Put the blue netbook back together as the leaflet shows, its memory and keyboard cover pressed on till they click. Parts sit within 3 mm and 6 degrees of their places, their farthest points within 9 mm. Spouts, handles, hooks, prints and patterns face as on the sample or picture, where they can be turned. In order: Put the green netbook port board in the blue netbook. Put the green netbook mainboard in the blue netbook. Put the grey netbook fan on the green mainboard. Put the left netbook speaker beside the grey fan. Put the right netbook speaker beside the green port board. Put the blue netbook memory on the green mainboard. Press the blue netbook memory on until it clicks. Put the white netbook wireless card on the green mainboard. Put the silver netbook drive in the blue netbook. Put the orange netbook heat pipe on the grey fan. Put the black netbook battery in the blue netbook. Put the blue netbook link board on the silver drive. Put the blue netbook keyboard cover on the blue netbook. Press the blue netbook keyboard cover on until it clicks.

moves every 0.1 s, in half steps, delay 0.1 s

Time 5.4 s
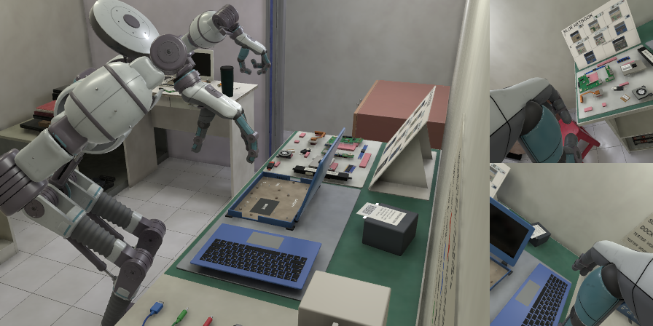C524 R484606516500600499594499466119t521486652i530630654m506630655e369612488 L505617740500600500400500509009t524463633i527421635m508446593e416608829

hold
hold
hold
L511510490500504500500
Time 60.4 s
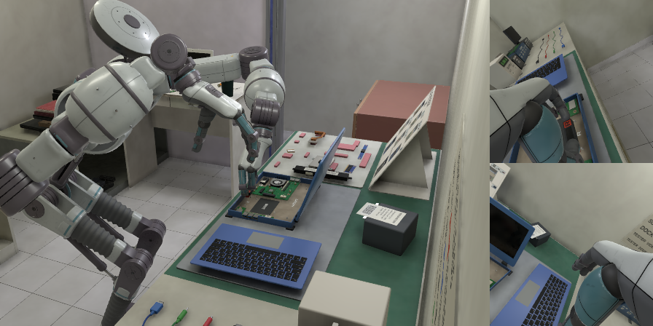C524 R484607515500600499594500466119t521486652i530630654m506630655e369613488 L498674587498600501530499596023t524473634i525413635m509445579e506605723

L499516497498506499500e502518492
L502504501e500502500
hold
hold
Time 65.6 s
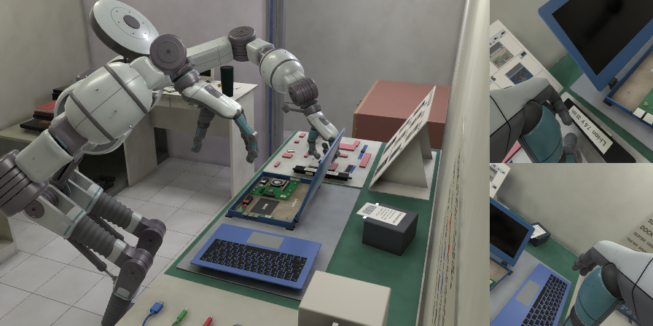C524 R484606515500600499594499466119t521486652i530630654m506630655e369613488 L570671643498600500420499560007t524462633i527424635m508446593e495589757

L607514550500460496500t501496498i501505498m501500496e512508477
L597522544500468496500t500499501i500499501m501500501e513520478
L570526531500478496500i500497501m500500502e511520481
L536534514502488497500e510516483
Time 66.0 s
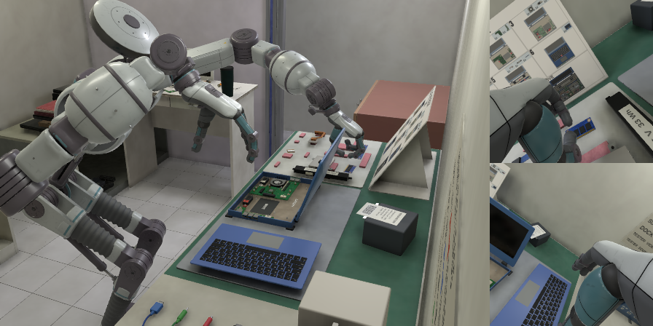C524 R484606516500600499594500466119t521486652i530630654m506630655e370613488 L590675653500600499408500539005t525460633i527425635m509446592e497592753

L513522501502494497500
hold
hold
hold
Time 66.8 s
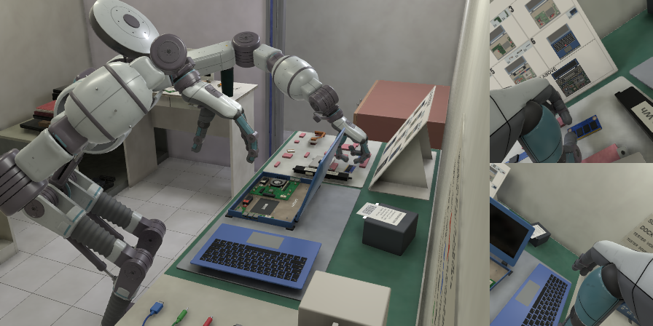C524 R484606515500600499594499466119t521486652i530630654m506630655e369612488 L592680653502600500407501537006t524461633i527423635m508446593e498595751

L500514500
L500508500
hold
hold
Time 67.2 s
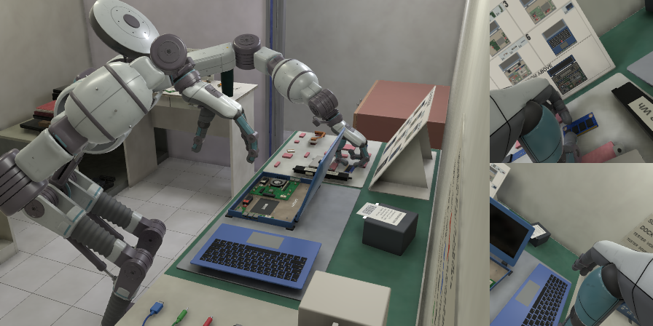C524 R484606515500600499594499466119t521486652i530630654m506630655e369612488 L592682653502600500407502537006t524461633i527423635m508446593e498596751

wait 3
L500502500
L500504500
Lt500496500i500503500
Lt500494500i500505500
hold
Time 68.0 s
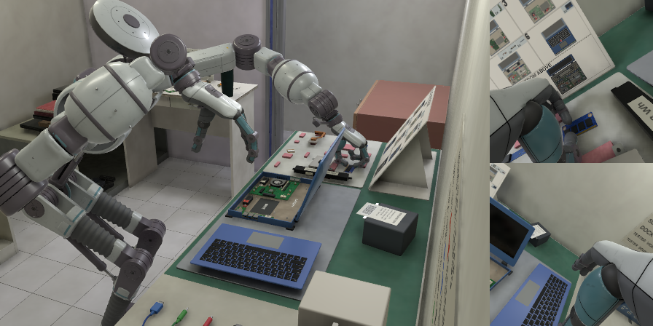C524 R484606515500600499594499466119t521486652i530630654m506630655e369612488 L592683653502600500407502537004t524459633i527424635m508446593e498596751

Lt500496500i501505500
Lt500502500i500501500
L500502500t500499498i500502499m500500499
Lt500498498i500502499m500501496
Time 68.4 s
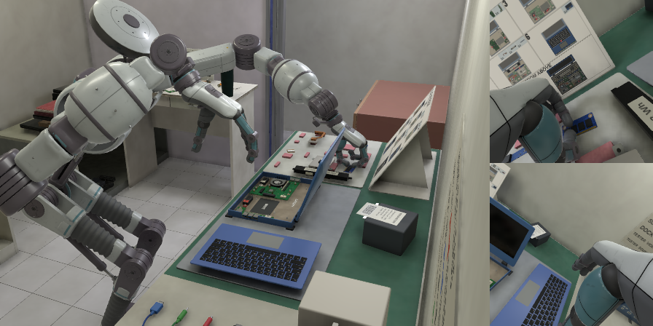C524 R484606515500600499594499466119t521486652i530630654m506630655e369612488 L592682653502600499407502537000t524456634i527428635m508446593e498596751

Lt500496498i500504499
L500502500m500500496
L500504500m500500496
Lt500496499i500502499m500500496
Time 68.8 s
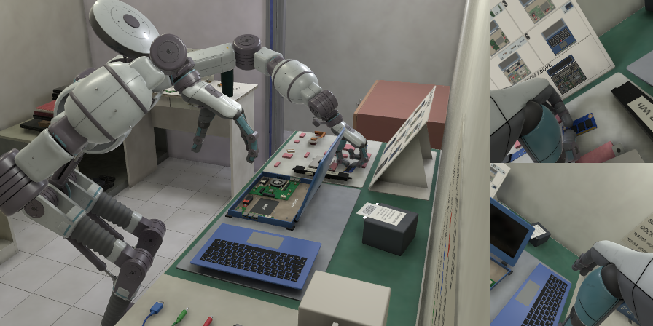C524 R484606515500600499594499466119t521486652i530630654m506630655e369612488 L592683653502600499407502537000t524454632i528432634m509446588e498596751

Lm500500496
L500500500t500498500i500501500m500500496
Li500501500m500500496
Li500502500m500500496
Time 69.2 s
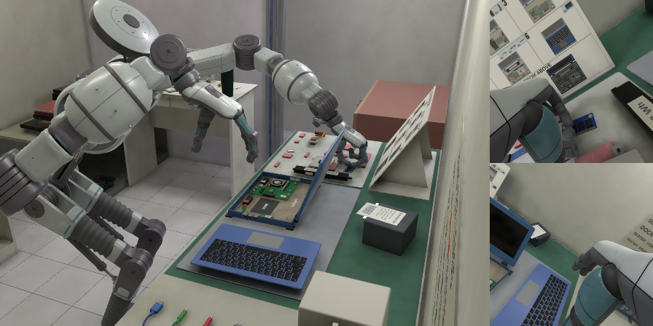C524 R484606515500600499594499466119t521486652i530630654m506630655e369612488 L592683653502600499407502537000t524451632i528433634m509446583e498596751

Lt500498500m500499497
Lm500499498
Li500502500m500499498
Lt500500499i500501500m500499500
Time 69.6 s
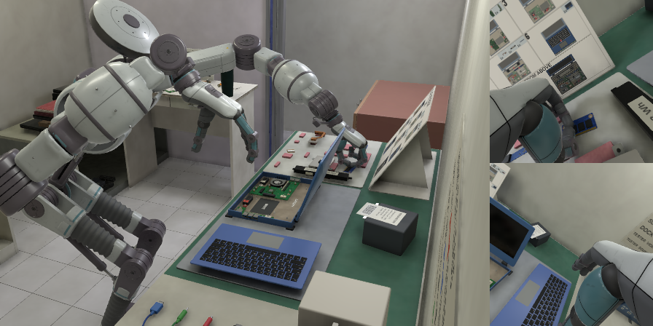C524 R484606515500600499594499466119t521486652i530630654m506630655e369612488 L592683653502600499407502537000t524451632i528434634m509445579e498596751

Lt500504500i499496501m500501506
Lt500508501i499491501m500502510
Lt500509502i499490502m500500508
Lt500506501i499491501m500500505
Lm500499505
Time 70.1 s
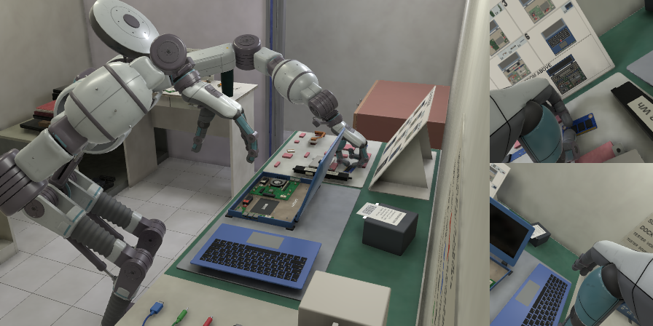C524 R484606515500600499594499466119t521486652i530630654m506630655e369612488 L592683653502600500407502537003t524458633i527425635m509446588e498596751

Li499499500
Li500501500
L500494500t500501500i500501500
L500488500
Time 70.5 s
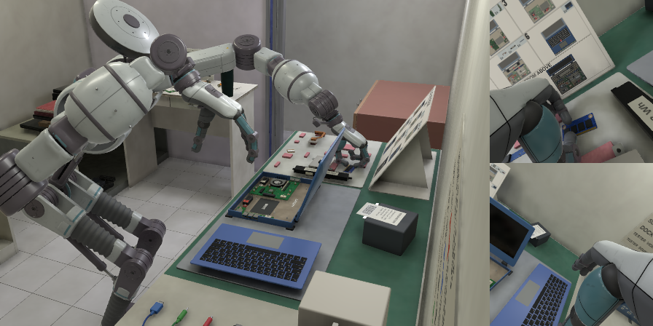C524 R484606515500600499594499466119t521486652i530630654m506630655e369612488 L592683653502600500407502537005t524460633i526423635m509445592e498596751

L500480500
L500476500
L500480500
L500490500
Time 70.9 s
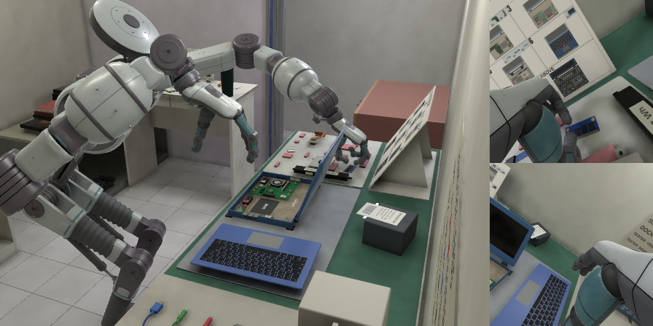C524 R484606515500600499594499466119t521486652i530630654m506630655e369612488 L592678653502600500407502537006t524461633i526423635m509445592e498595752

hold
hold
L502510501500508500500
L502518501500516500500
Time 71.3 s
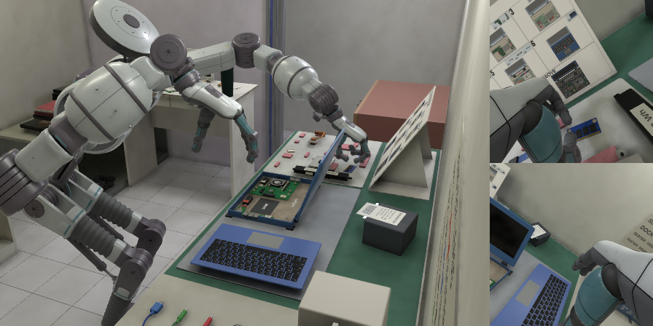C524 R484606515500600499594499466119t521486652i530630654m506630655e369612488 L592678653502600500408502538006t524461633i526423635m509445592e498595752

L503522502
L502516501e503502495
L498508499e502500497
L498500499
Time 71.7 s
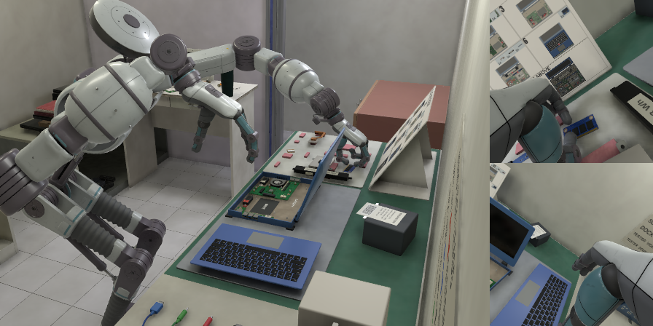C524 R484606516500600499594499466119t521486652i530630654m506630655e369612488 L592682653501600500410502544006t524461633i526423635m509445592e498597752

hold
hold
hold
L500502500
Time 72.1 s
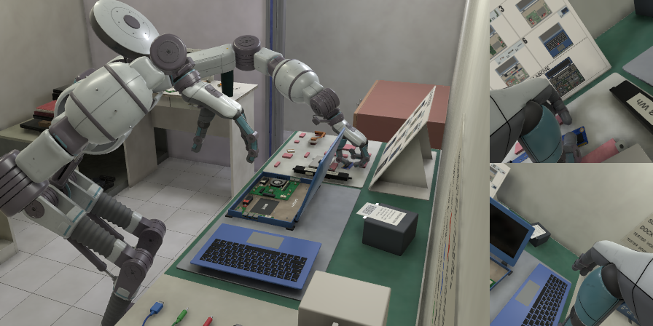C524 R484606516500600499594499466119t521486652i530630654m506630655e369613488 L592682653502600499410502544006t524461633i526423635m509445592e498597753

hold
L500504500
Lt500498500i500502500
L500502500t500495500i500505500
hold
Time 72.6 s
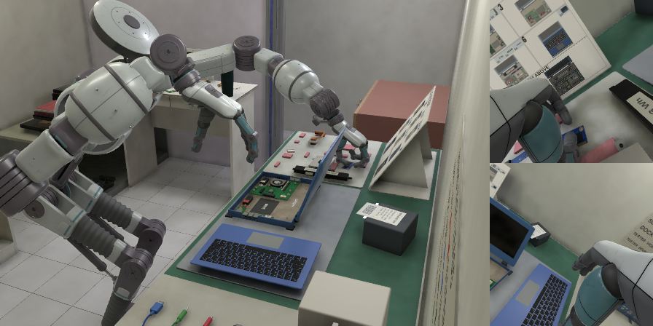C524 R484606515500600499594499466119t521486652i530630654m506630655e369613488 L592682653502600499410502544005t524460633i526424635m509445592e498598752

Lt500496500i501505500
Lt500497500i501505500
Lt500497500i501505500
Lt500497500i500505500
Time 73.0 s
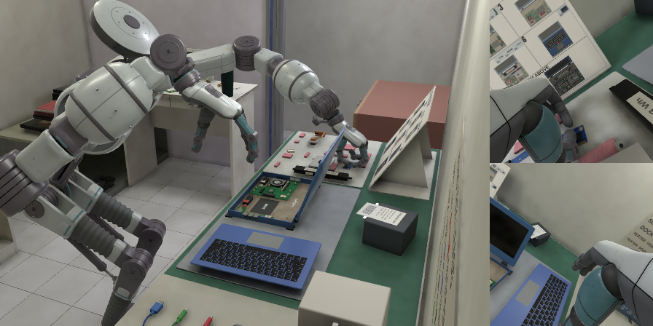C524 R484606515500600499594499466119t521486652i530630654m506630655e369613488 L592682653502600499410502544000t524455633i527430635m509445592e498598752

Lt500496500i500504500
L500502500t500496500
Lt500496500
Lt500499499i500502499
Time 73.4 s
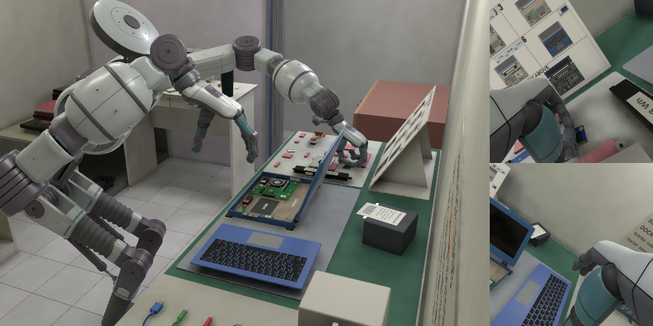C524 R484606515500600499594499466119t521486652i530630654m506630655e369613488 L592682653502600499410502544000t524451633i528434636m509445592e498598752

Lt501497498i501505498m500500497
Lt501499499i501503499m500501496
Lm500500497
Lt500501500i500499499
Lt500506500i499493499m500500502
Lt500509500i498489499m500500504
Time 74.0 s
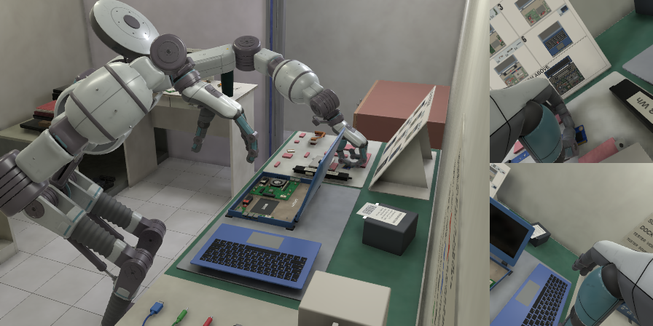C524 R484606515500600499594499466119t521486652i530630654m506630655e369613488 L592683653502600499410502544000t524452633i528434635m509446589e498598752

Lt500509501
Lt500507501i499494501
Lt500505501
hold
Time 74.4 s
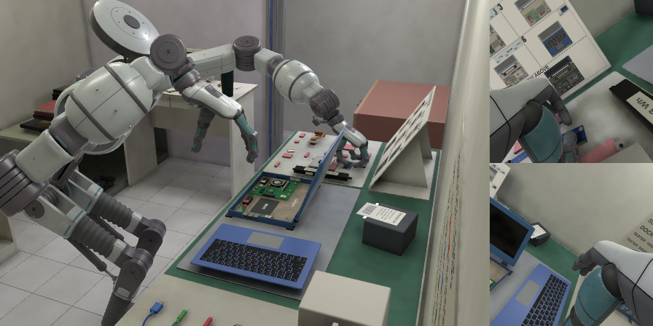C524 R484606515500600499594499466119t521486652i530630654m506630655e369613488 L592682653502600499410502544005t524460633i526424635m509446593e498598752

L500500500t500503501
L500494500
L500486500t500501501
L500476500t500499500
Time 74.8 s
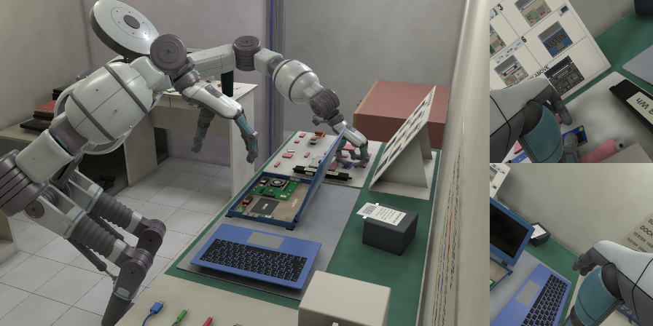C524 R484606515500600499594499466119t521486652i530630654m506630655e369613488 L592682653502600499410502544008t524463634i526423636m509446593e498597753

L500474500t500498500
L500484500
Lt500498500
hold
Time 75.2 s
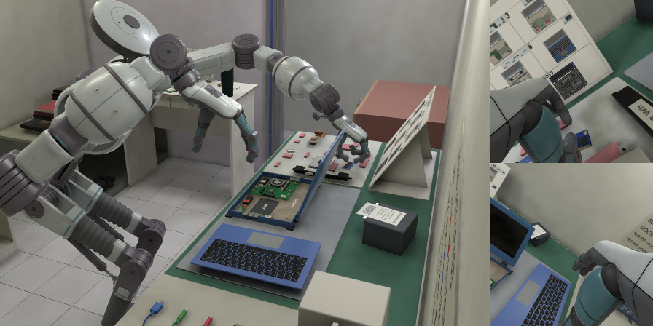C524 R484606515500600499594499466119t521486652i530630654m506630655e369613488 L592678653502600499410502544006t524461634i526423636m509446593e498596753

hold
L500500504500502500500t500499500i500502500
L498502511t500495500i501505500e496494507
L497506517502502501500i501505500
L498508520502504501500i501505500
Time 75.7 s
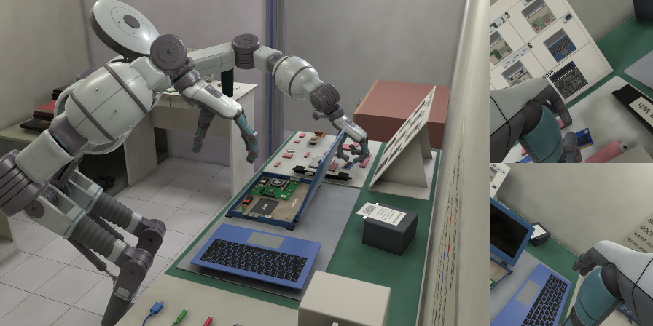C524 R484606515500600499594499466119t521486652i530630654m506630655e369612488 L592678654502600500411502545002t524458634i527426636m509446593e497595754

L498516520t500501499i500501499
L499516518500502500500t500499498i500503498m500500498
L499514513500502500500t500500499i500501500m499500500
L500508504t500501500i500500501m500500501
